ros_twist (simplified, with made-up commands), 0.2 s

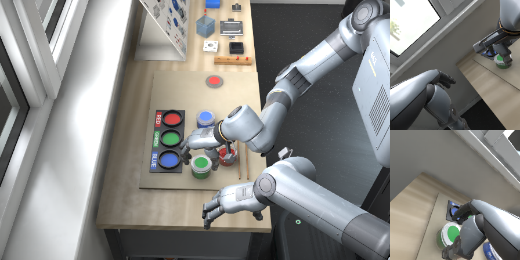R 545 1 824, 2 0 -100, 93 -37 1, 63, tips 16 4 124, 27 82 125, 6 84 125, -14 43 57. L 471 219 911, 1 0 -100, -100 9 -1, 96, tips 17 13 122, 29 -106 123, 6 -107 125, -18 -107 121. Camera 565 736 1818, -1 -65 -76, -100 1 0

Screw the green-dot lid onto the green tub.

right_twist: {linear: {x: -0.002, y: 0.001, z: -0.005}, angular: {x: -0.01, y: 0.00, z: 1.70}}
right_gripper: {position: 0.071}
right_thumb: {thumb_x: 0.005, thumb_y: 0.018, thumb_z: 0.000}
right_index: {index_x: 0.000, index_y: 0.000, index_z: 0.000}
right_middle: {middle_x: 0.000, middle_y: -0.006, middle_z: 0.000}
right_ring: {ring_x: 0.000, ring_y: -0.003, ring_z: 0.019}
left_twist: {linear: {x: 0.000, y: 0.000, z: 0.000}, angular: {x: 0.00, y: 0.00, z: 0.00}}
left_gripper: {position: 0.096}
left_thumb: {thumb_x: 0.000, thumb_y: 0.000, thumb_z: 0.000}
left_index: {index_x: 0.000, index_y: 0.000, index_z: 0.000}
left_middle: {middle_x: 0.000, middle_y: 0.000, middle_z: 0.000}
left_ring: {ring_x: 0.000, ring_y: 0.000, ring_z: 0.000}
